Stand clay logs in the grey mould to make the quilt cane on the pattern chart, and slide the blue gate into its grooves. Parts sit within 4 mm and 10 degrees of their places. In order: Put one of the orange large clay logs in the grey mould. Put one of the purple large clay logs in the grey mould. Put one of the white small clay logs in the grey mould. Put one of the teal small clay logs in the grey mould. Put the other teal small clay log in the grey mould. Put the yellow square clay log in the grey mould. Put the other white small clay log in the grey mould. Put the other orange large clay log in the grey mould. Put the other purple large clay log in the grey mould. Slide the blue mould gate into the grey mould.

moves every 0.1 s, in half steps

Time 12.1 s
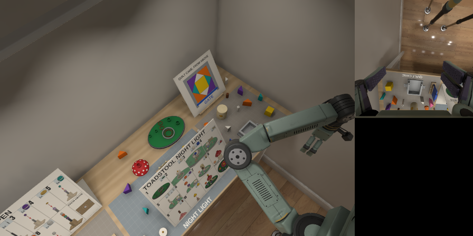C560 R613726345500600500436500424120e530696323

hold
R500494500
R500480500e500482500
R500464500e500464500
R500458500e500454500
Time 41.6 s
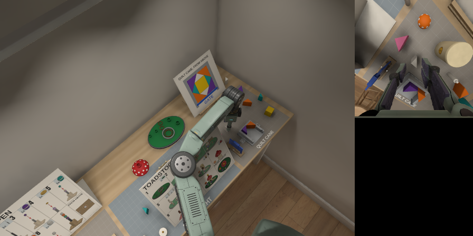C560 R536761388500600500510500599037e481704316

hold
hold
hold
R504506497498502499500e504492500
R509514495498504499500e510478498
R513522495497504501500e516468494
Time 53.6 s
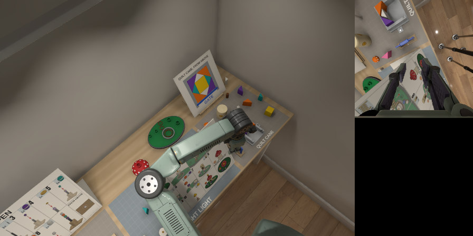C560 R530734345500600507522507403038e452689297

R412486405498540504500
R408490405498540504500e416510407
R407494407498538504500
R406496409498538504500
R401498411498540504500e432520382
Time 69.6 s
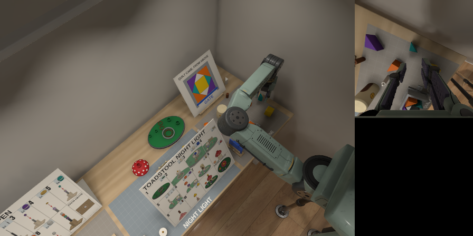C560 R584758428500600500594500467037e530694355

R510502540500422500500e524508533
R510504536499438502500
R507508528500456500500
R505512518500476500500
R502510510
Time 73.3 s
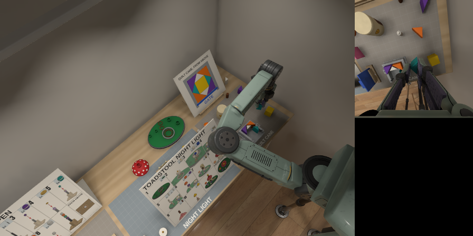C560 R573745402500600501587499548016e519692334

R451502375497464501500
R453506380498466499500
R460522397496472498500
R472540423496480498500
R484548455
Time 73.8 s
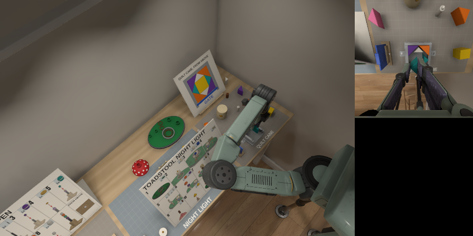C560 R563750377500600500573499568016e512693304

R492540480
R498524495
hold
hold
hold
R498520499500498500500
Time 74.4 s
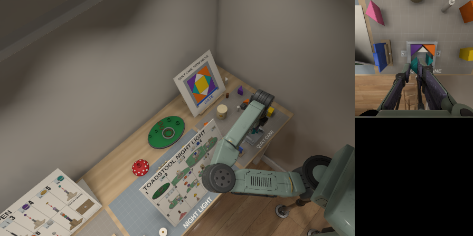C560 R562754376501600500573500568016e511696301

R499540497
R501552498
R500550500502500501500
R500540500
R500528500e496518505
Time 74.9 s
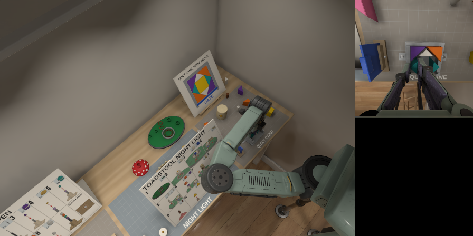C560 R562765376500600500573500569016e510700302

hold
R500504500
hold
hold
R500502500500500500510
R500502500500500500507
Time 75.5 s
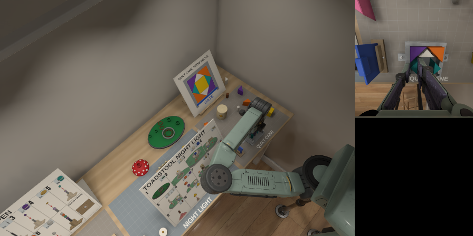C560 R562767376500600501573500569017e510701302

hold
hold
hold
hold
R500484500500500500532
R500468500
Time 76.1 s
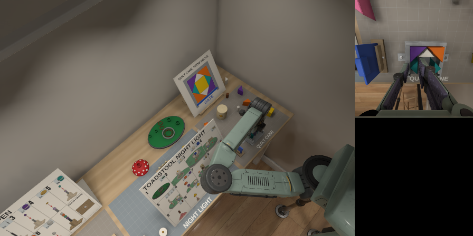C560 R562766376500600501573499569025e510701302

R503452504
R509444513
R536448541500498500500
R562458569498494499500
R582478590498488499500e526480636
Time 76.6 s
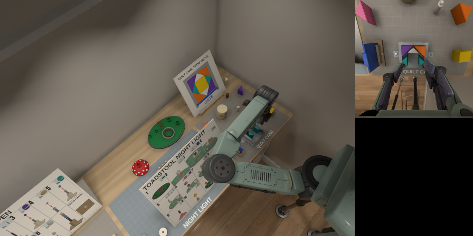C560 R569753384500600500572500570056e513693312

R583494595500486500500e531512645
R586500598500484500500e541512639
R585504596500484500500e552498624
R574518582502488501500e550498601
R555534561503492499500
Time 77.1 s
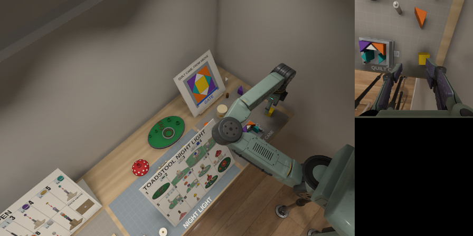C560 R591754407500600499562501578056e524693346

R529542536
R512540517503498499500
R503524504
R500510500
hold
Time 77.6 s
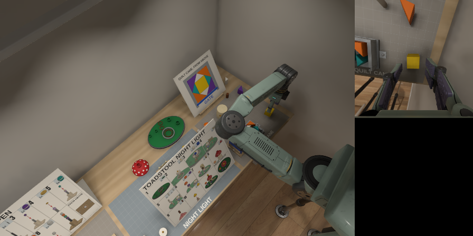C560 R595761412500600500560500580056e527696352

hold
R498518499
R499536497500502500500
R499542497
R501530498
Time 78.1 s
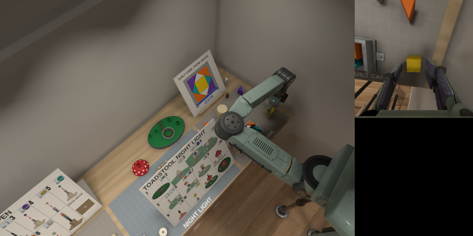C560 R595767411500600500561500579056e526699352

R500516500
hold
R500500500
hold
R500500500500500500470
hold
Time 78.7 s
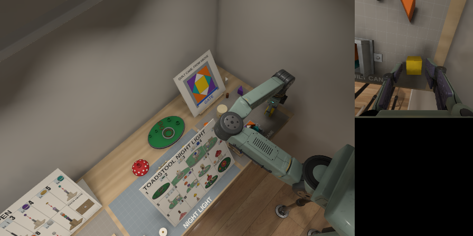C560 R595769411500600500561500579054e526699352

hold
hold
hold
hold
hold
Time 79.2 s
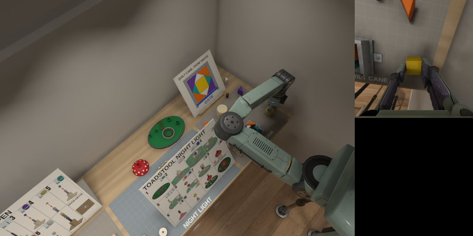C560 R595769411500600500561500579035e526699352

hold
R500482500
R500462500500504500500
R499438497500516500500
R494422493500532500500
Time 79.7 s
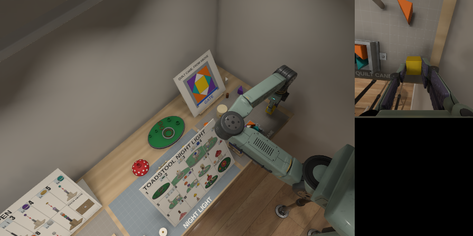C560 R594760411500600500567499574035e527696351

R490416489500554500500
R484422482500570500500e492492480
R471444464500578500500e479512470
R458468445499580502500
R449488434497582501500
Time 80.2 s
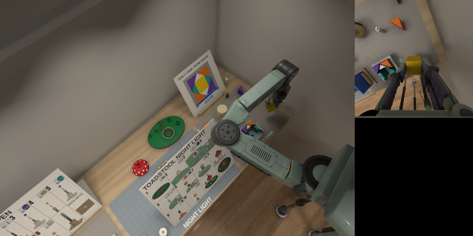C560 R587745402500600501598500520035e522696343

R448498431497582501500
R445502430498584499500e463516418
R447502430500580500500e469506412
R447506430499580502500e473502408
R449512434499580502500e478504410
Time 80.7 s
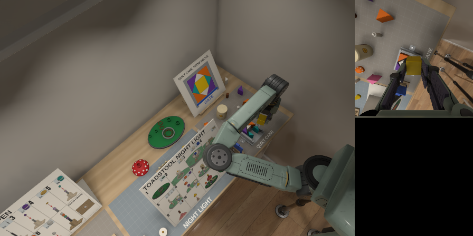C560 R573745384500600501586500449035e512701322

R463530452497564501500e487502430
R479542470498546499500e490514455
R491542487498524499500
R495530496
R498518499
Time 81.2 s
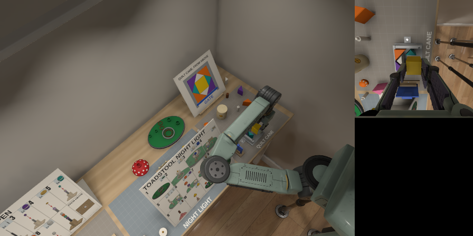C560 R569754379501600500568499427035e510704312

hold
hold
hold
R498518499
R498538499
R501552498
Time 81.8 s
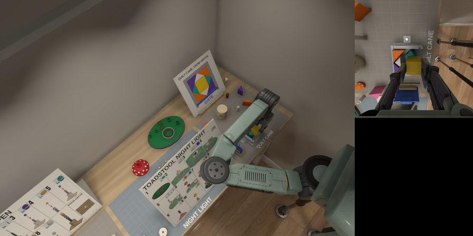C560 R569759379500600499569499427035e509706311

R500550500502502501500
R500538500
R500526500
R500512500
hold
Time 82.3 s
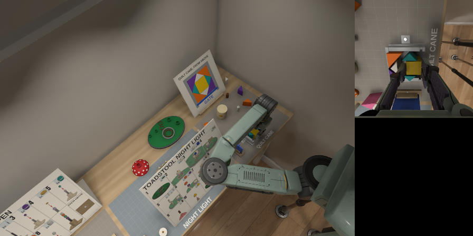C560 R569767379500600500568500427035e508710311

hold
hold
R500502500500500500510
R500502500500500500506
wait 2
R500496500
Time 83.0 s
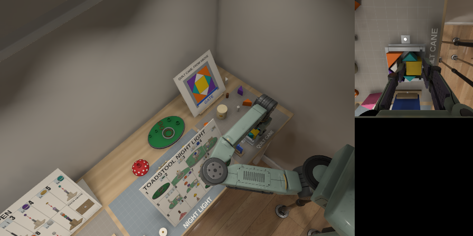C560 R569767379500600500568500427041e508710311

R500482500
R500468500
R500474500
hold
hold
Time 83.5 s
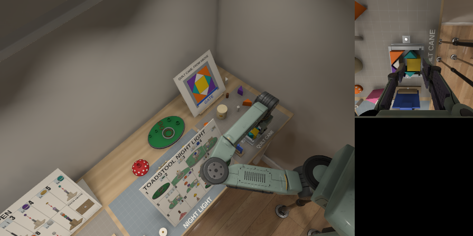C560 R569762379500600500568500427041e509708311

hold
hold
R496500505500500500540
R490500511500498500540
R486500516500498500540
R483500516500500500540
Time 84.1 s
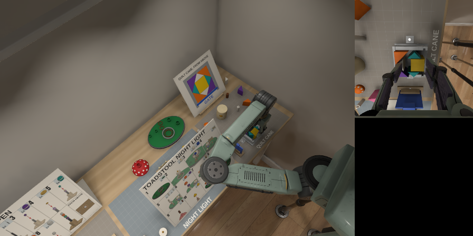C560 R567762381500600500569500427061e509708311

R484500515500500500536
R487500514
hold
R498500504
hold
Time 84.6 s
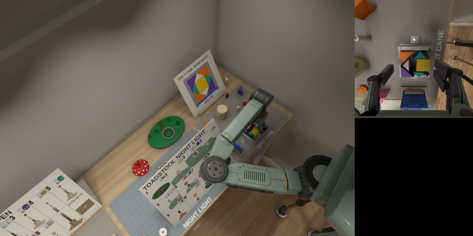C560 R565762383500600500569500427093e509708312

hold
R500526500
R498550499
R500560500
R500550500
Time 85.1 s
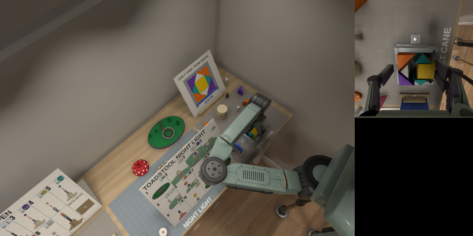C560 R564772383500600500569500427093e508712312

R500534500
R497518501
R492506507
R487502514
R483500516e500508504
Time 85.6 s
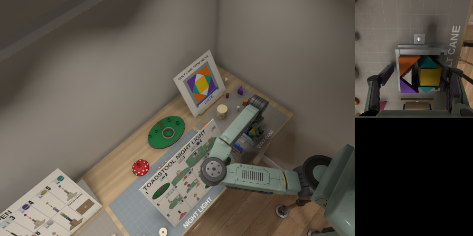C560 R563775385500600500569500427093e508714313

R482500518
R486500516
R490500511
hold
hold
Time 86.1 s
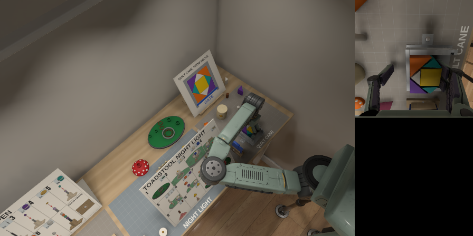C560 R560775388500600500569500427093e508715314

hold
R501494498
R504486495
R504470495
R504456497
R500448500
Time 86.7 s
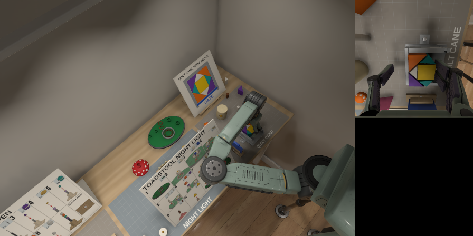C560 R561770387500600500569500427093e508712313

R500448500
R500466500
hold
hold
hold
hold
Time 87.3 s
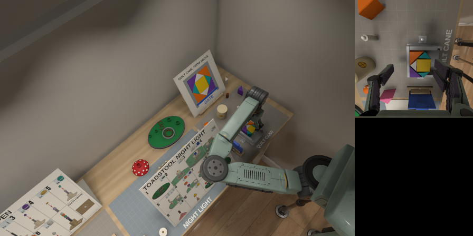C560 R561763387500600500569500427093e509709313

R499476506500500500460
R495454520500500500460
R488446554500494500460
R480458588500488500460
R476474612499480502460
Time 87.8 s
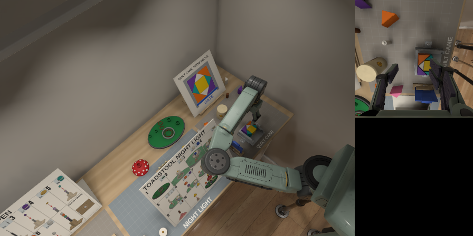C560 R559753397501600500572500430069e511704321

R474490620499472502464
R474500620500468500500
R474502620502468501500
R473502622502468501500
R473502622504468502500
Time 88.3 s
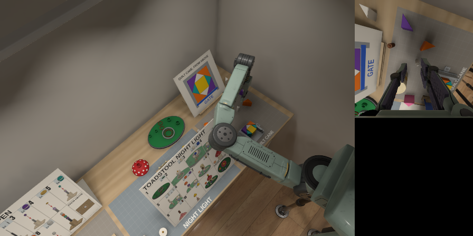C560 R552752428501600498587498451033e521702345

R473502622504468502500
R474502620504468502500
R476504612501470503500
R475506608501470503500
R479516596503476504500
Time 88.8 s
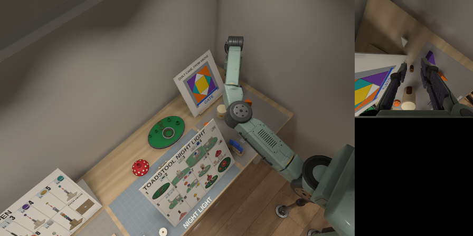C560 R546752458501600498597498477033e541704369

R481530582504482502500
R486540558503488504500
R492542531503494504500
R494532513
hold
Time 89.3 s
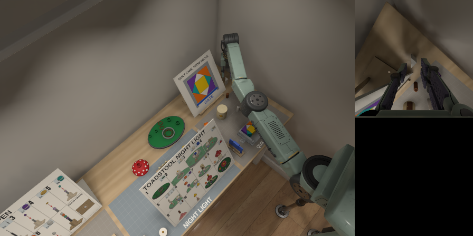C560 R544760470501600499599499486033e557710381

hold
hold
R499500502
hold
hold
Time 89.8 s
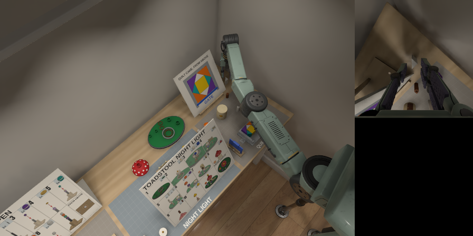C560 R543761470500600500599500486033e557710381

hold
hold
R501520498
R501538494
R498542495
R496530498
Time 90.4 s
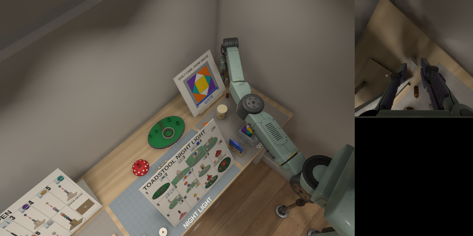C560 R543767469500600500599500486033e553712380

R500516500
hold
hold
hold
R500498500500500500474
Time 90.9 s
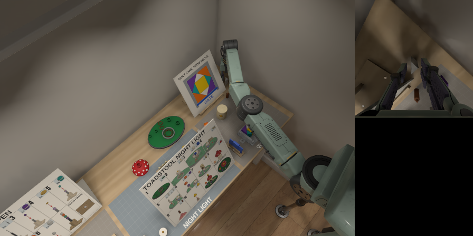C560 R543769469500600500599500486033e553713380

hold
hold
hold
hold
hold
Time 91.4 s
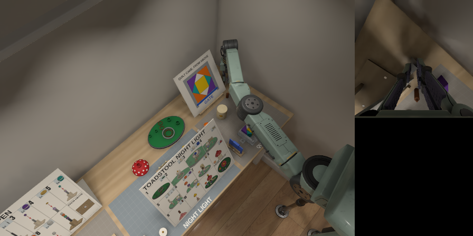C560 R543769469500600500599500486013e553713380

hold
hold
R501476498
R503448495500502500500
R506414483500506500500
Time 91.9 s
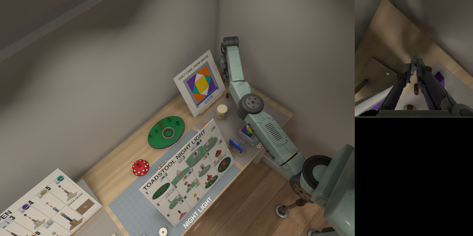C560 R544762469500600500599500485013e553711379

R511402468500510500500
R518412444498514499500
R525436419498518499500
R532466400499522497500
R536484387499524497500
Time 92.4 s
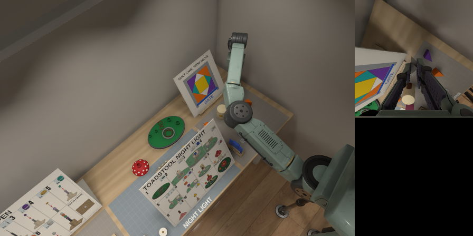C560 R549745450499600501595501470013e537699364

R539498381496524498500e424498409
R539500381496524498500
R539502381496524498500
R539500381497524496500
R538500383497522496500
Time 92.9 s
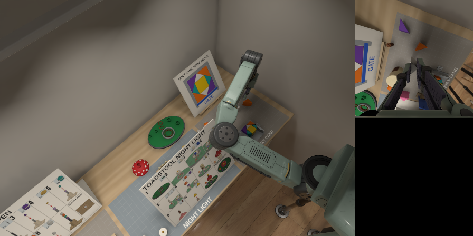C560 R559745420500600501587501451013e520698341

R538502383496522498500
R539502381496524498500
R539500379496524498500
R539502381496524498500
R538508383498524499500
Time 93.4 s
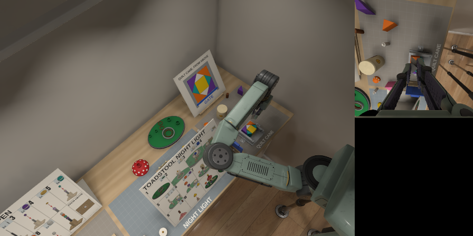C560 R568745389499600500575501434013e513698322

R535522399498520499500
R526536422496514498500
R517542450497508496500
R508540473499504497500
R504524491
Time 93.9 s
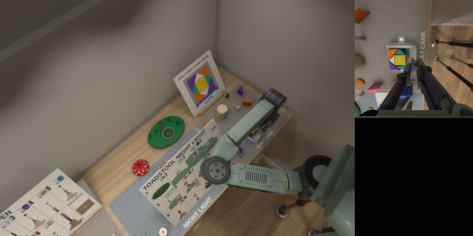C560 R573754375500600500568500427013e510703311

hold
hold
hold
R499520502e496516503
R499540502e496526505
R500554500
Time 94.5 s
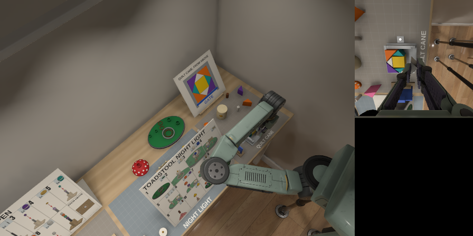C560 R573758375500600500569500427013e509707311

R500550500
R500540500
R500526500
hold
R500504500
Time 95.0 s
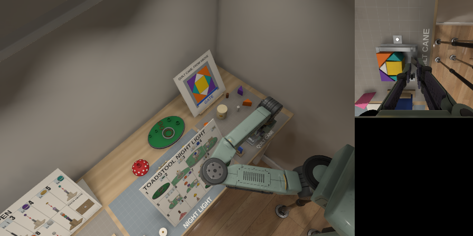C560 R573767375500600500569500427013e508711311

hold
hold
R500500500
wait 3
R500500500500500500510
R500500500500500500506
hold
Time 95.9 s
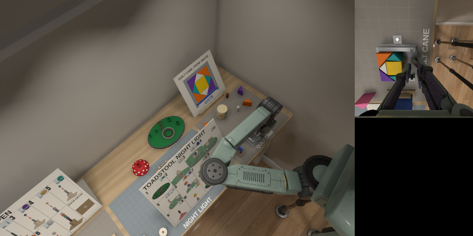C560 R573767375500600500569500427019e508711311

hold
R500494500
R500480500
R498472499
R498480499
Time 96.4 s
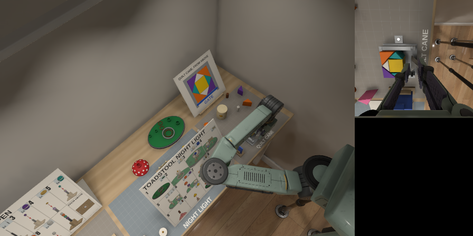C560 R572763375500600500569500427019e509709311

hold
hold
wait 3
R502502501
hold
hold
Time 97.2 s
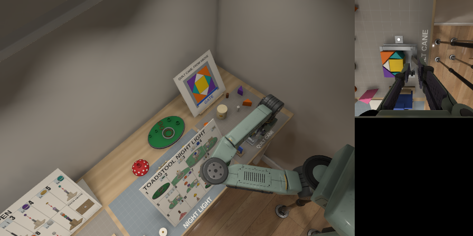C560 R573763375500600500569500427019e509709311

hold
R496500503500500500540
R492500507500500500540
R488500512500500500540
R487500514500500500540
R490500513500500500540
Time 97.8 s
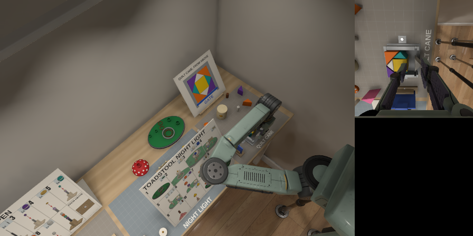C560 R571763377500600500569500427039e509709311

R490500513500500500540
R487500514500500500540
R487500514500500500540
R488500512500500500538
R488500512
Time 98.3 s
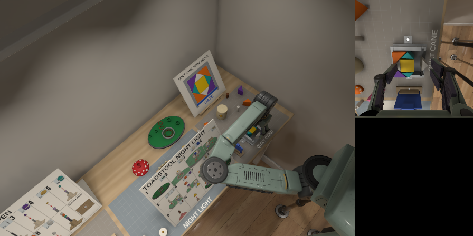C560 R568763380500600500569499427083e509709312

R488500512
R490500511
hold
R499500502
hold
hold
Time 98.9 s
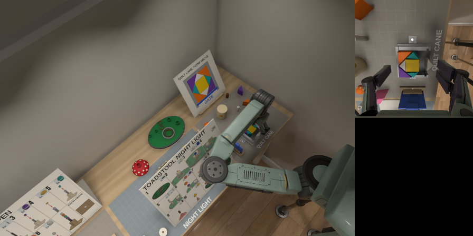C560 R566763382500600500569500427103e509709312

R500526500
R498552499
R498564499
R499554502
R500536500
